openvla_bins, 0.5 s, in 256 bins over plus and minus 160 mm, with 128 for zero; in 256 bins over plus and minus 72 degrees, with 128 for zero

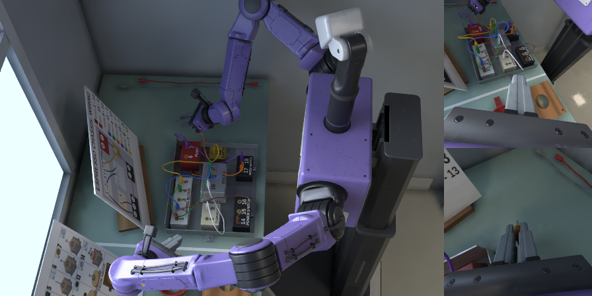R -130 -91 1959, -70 12 71, 38 -77 51, 11. L -118 245 1516, 48 -25 84, 83 45 -34, 0. Base. Camera 1624, -3 -56 -83

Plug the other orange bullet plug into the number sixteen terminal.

139 114 46 114 160 132 1 128 128 128 128 128 128 1 128 128 128
